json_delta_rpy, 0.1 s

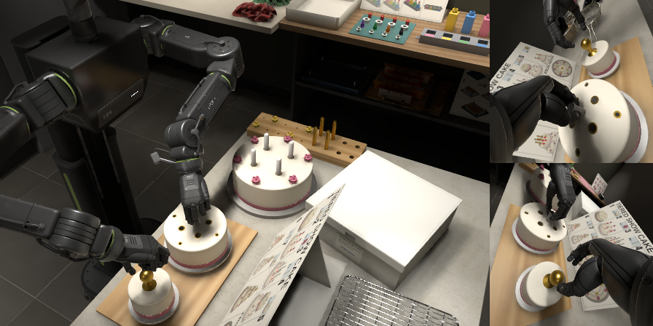R 501 -383 1057, 0 0 -100, 61 79 0, 44, tips 13 11 104, 20 67 105, 5 68 105, -8 34 56, -18 32 50. L 497 -203 1023, 10 -1 -99, -60 79 -7, 7, tips 13 -28 104, 20 -49 105, 5 -47 106, -8 -34 53, -18 -33 49. Base. Camera 949 -733 1811, -37 64 -67, 88 48 -2

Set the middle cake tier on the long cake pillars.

{"left": {"position": {"x": 0.6, "y": 1.2, "z": 10.6}, "grip": 0.00, "little": {"little_x": 0.9, "little_y": 0.0, "little_z": -1.3}}}
